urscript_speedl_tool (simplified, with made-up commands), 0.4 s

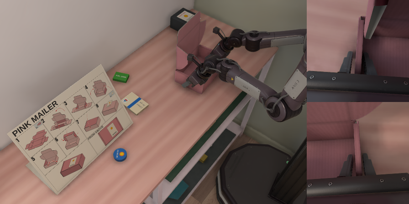R 288 1047 1176, -45 83 34, 56 -4 83, 22. L 158 1054 991, -46 85 27, 57 5 82, 24. Base. Camera 1076, 0 77 64, 100 0 0

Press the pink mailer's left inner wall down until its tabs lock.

right: speedl(in_tool([0.001, 0.000, 0.004, 0.00, -0.01, 0.00]), a=5)
right: rq_move(204)
left: speedl(in_tool([0.024, -0.002, -0.030, -0.04, 0.01, -0.04]), a=5)
left: rq_move(200)
set_base([0.000, 0.000, 0.000])
